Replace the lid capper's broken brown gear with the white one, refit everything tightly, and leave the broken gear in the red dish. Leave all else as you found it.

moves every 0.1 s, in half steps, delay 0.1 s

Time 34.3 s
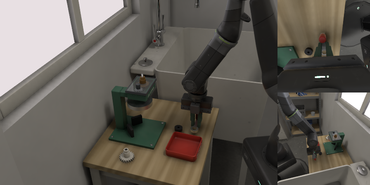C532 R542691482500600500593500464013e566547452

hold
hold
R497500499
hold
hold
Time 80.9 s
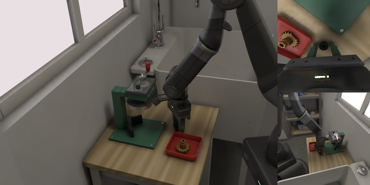C532 R525694480500600500471500596034e555553451

hold
R501496497500500500500
R501486497
R502472499500496500500
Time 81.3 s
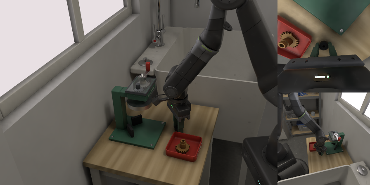C532 R525694480500600500471500596030e555552451

R500446500500482500500
R498422501500462500500
R498408501500444500500
R496402500500432500500
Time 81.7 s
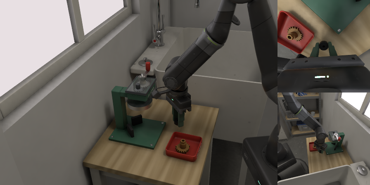C532 R525683481500600500457500590030e564547448

R490400502500422500500
R486402503500414500500
R482404504500410500500
R479408506500408500500
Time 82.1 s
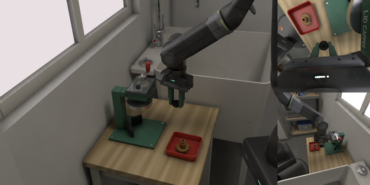C532 R523662481500600500415500553030e579541442

R473412508500408500500
R467414508500408500500
R457416511502410499500
R450420514502410499500
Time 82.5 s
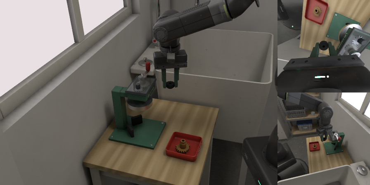C532 R517642483500600500401500488030e585539439

R436430517500414500500
R427442521500422500500
R427472521500436500500
R435500520500452500500
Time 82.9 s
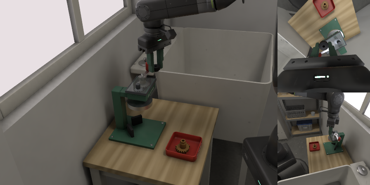C532 R503627486500600500427500431030e579540441

R456522514500470500500
R481532505500484500500
R496522500
R502506499501498502500
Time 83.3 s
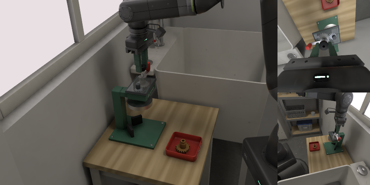C532 R493629490501600500446500416030e569544445

R504498499
hold
hold
R502504499
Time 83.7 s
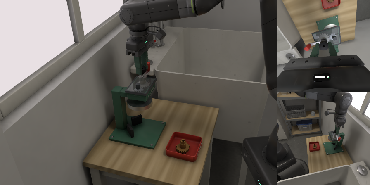C532 R493631490500600500448500415030e569544445

R502510499
R502512499499500498500
R501510497
R501508497
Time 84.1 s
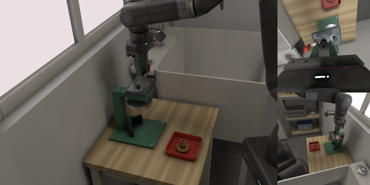C532 R493633490500600500448500415030e568545445

R504508499500508500500
R504506499501548502500
R501502497501590502500
R501502497500610500500
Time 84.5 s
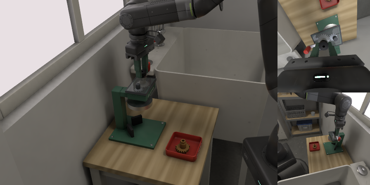C532 R493635490500600500436500423030e568545445

R502502499500614500500
R502502499500614500500
R501502497500614500500
R501502497500614500500
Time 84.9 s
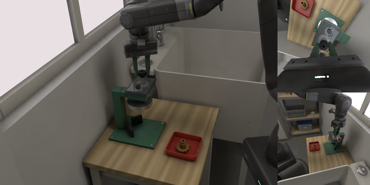C532 R493635490500600500400500494030e568545445

R501502497500614500500
R501502497500614500500
R501502497500616500500
R501502497500616500500
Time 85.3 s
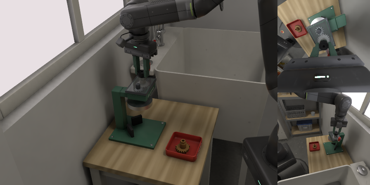C532 R493635490500600500429500570030e568545445

R501502497500614500500
R501502497500614500500
R501502497500614500500
R501502497500614500500
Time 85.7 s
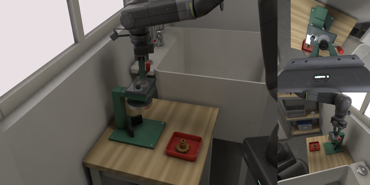C532 R493635490500600500505500600030e568545445

R501502497499616498500
R501502497499616498500
R501502497500614500500
R501502497500614500500
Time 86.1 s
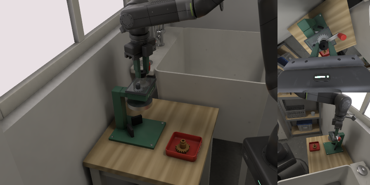C532 R493635490500600500578500562030e568545445

R501502497500614500500
R501502497500616500500
R501502497500616500500
R501502497500614500500
